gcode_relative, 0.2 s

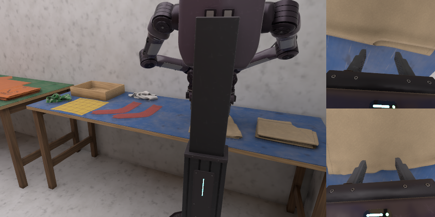R 427 -72 82, 0 0 -100, 98 20 0, 63. L 423 137 82, 0 0 -100, -98 -20 0, 63. Base. Camera -900 -37 576, 90 25 -35, 27 -96 0

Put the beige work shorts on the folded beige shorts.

T1 G91 G1 X10.8 Y-11.8 Z-6.7 A-0.3 B-0.3 C-5.3 S63.3
T2 G91 G1 X13.2 Y-16.5 Z-7.4 A0.1 B0.2 C-5.2 S62.8
